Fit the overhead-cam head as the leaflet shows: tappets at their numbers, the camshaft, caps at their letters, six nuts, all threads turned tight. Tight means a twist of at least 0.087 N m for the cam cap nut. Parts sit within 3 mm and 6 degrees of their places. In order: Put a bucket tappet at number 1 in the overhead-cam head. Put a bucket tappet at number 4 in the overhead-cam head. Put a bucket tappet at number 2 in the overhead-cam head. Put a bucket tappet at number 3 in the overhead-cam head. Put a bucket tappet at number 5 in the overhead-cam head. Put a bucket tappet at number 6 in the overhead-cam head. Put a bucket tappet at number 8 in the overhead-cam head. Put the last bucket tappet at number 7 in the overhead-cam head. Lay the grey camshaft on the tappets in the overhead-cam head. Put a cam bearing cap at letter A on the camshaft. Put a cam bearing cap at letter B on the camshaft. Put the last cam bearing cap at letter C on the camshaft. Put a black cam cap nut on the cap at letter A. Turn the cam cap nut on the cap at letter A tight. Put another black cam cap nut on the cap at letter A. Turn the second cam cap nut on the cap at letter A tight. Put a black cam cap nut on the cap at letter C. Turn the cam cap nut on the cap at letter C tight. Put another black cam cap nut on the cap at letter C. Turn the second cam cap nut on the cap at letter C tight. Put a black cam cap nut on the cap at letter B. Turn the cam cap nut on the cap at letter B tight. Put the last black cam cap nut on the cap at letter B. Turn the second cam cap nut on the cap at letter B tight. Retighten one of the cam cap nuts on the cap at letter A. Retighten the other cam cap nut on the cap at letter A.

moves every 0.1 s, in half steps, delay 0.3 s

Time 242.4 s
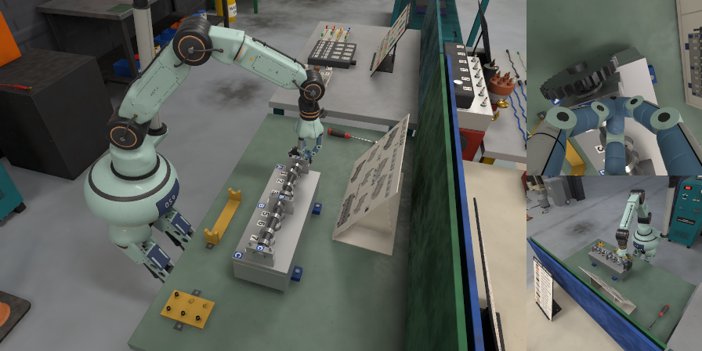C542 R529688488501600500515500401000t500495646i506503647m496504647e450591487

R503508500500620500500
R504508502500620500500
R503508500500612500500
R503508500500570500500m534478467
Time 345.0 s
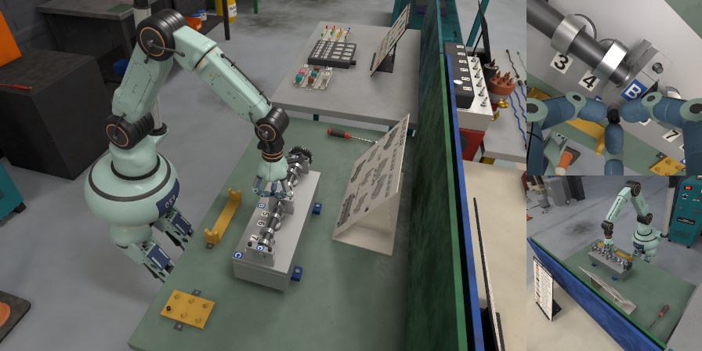C542 R501693445501600500503500400015t500484632i513508632m486508633e434582472

R500500500499384501500
R500500500499384501500
R500500500500382500500
R500500500500380500500
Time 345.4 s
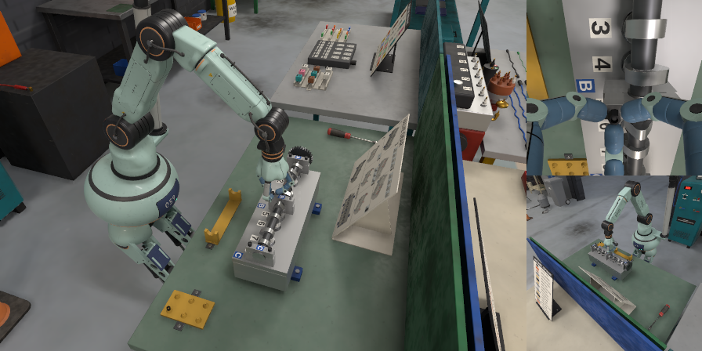C542 R501693445501600500580499440015t500484632i513508632m486508633e434582472

R500500500500380500500
R500500500500382500500
R500500500499380501500
R500500500499380501500
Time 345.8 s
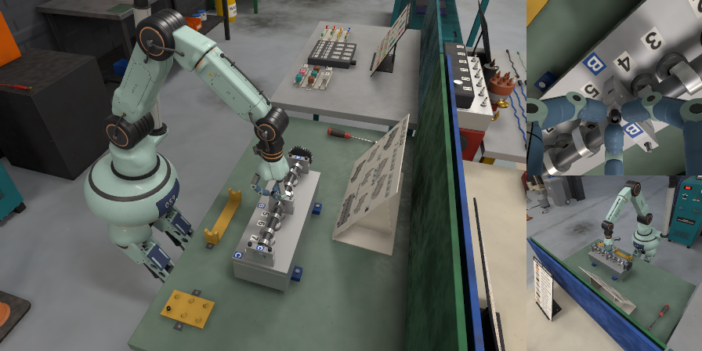C542 R501693445501600500597499524015t500484632i513508632m486508633e434582472

R500500500500382500500
R500500500500382500500
R500500500499380501500t500505500i496498500m505498500
R500500500499382501500
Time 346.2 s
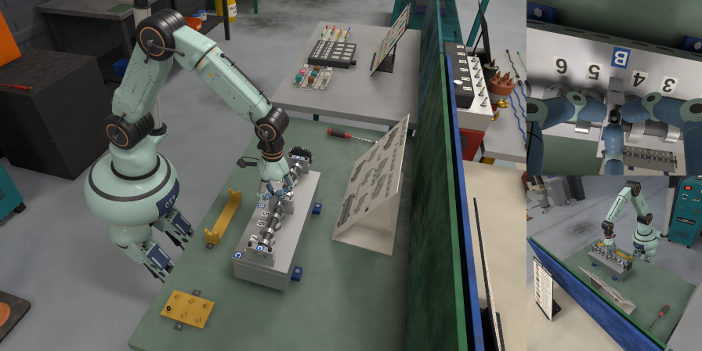C542 R501693445501600500543499590015t500484632i513508632m486508633e434582472

R500500500500390500500t500505500i496498500m505497500
R500500500500430500500t500499500i496497500m500500499
R500500500500474500500t500502498i497498497m504498496
Rt500505496i494496494m508496493
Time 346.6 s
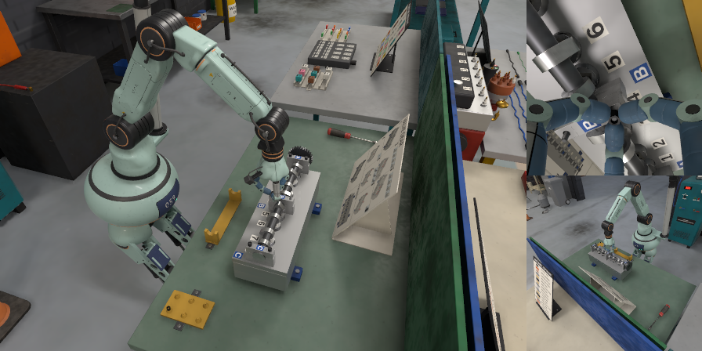C542 R501693445501600500459500591008t500488633i510507633m490506634e434582472

Ri494496494
R500500500500510500500i494496496m507496496
R500500500500550500500
R500498500500594500500
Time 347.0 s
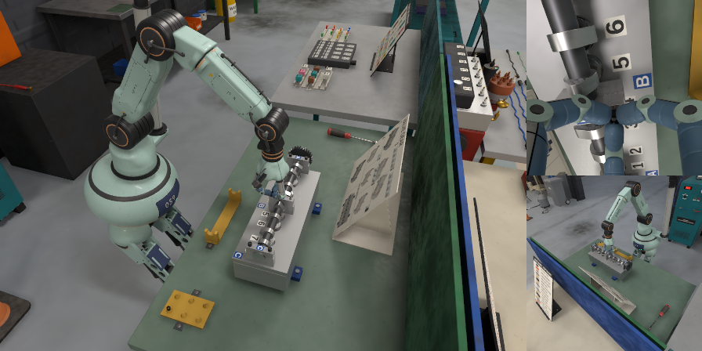C542 R501693445501600500449500586006t500489632i509506631m491505632e434582472

R500498500500614500500i494497495m507496495
R499500499500618500500t500505497i493496495m508495494
R499500499500620500500t500506496i491495493m509494493
R500500500500620500500m510494493
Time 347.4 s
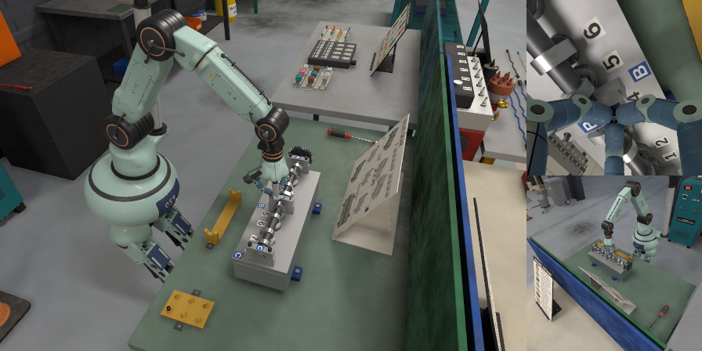C542 R501693445501600500504500600006t500489632i509505632m491505632e434582472

R500500500501620499500
R499498499501620499500
R499498499500618500500
R500500500500618500500
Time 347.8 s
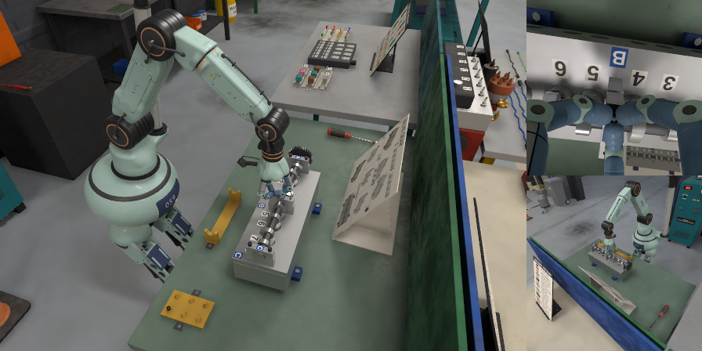C542 R501693445501600500580499559005t500489632i509505632m491505632e434582472

R499500501500620500500
R497498500500618500500
R500498500500618500500
R500498500501618499500
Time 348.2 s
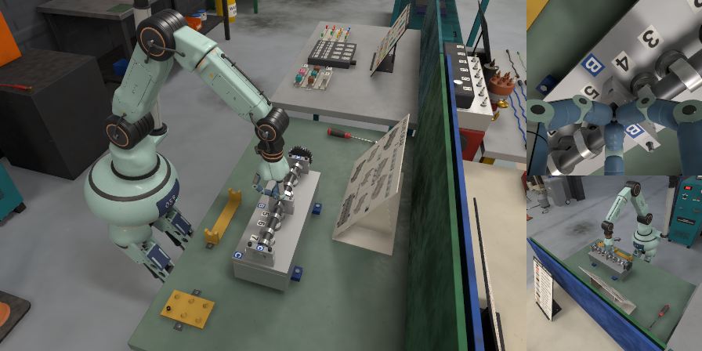C542 R501693445501600500599499486005t500489632i509505632m491505632e434582472

R499498501501618499500
R499498501500620500500
R500498500500620500500
R500498500500618500500
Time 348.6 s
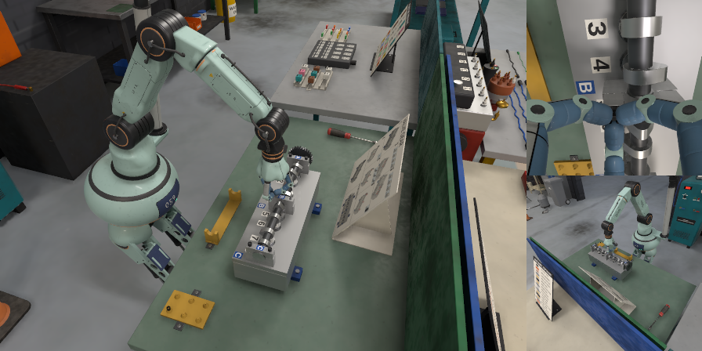C542 R501693445501600500542500409005t500489632i509505632m491505632e434582471

R500498500500618500500
R500498500499616499500
R500498500499620499500
R500498500500620500500t500505497i493497495m508496494
